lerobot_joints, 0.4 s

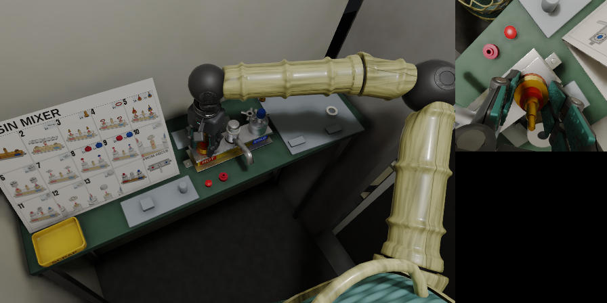R joints 120 30 75 110 -65 -82 -58, 637 5 77, 0 0 -100, 73 69 0, 42. Torso joints 462. Base. Camera 147 155 832, 50 -22 -84, -29 -95 8
{"j1.pos": 120.0, "j2.pos": 29.5, "j3.pos": 75.1, "j4.pos": 109.7, "j5.pos": -65.2, "j6.pos": -82.5, "j7.pos": -58.3, "grip.pos": 38, "t1.pos": 462.1, "forward.pos": 0.0, "left.pos": 0.0, "turn_left.pos": 0.0}

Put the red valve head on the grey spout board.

{"j1.pos": 115.4, "j2.pos": 30.4, "j3.pos": 81.1, "j4.pos": 109.6, "j5.pos": -67.9, "j6.pos": -86.9, "j7.pos": -105.0, "grip.pos": 29, "t1.pos": 461.3, "forward.pos": -0.1, "left.pos": 0.0, "turn_left.pos": 0.0}
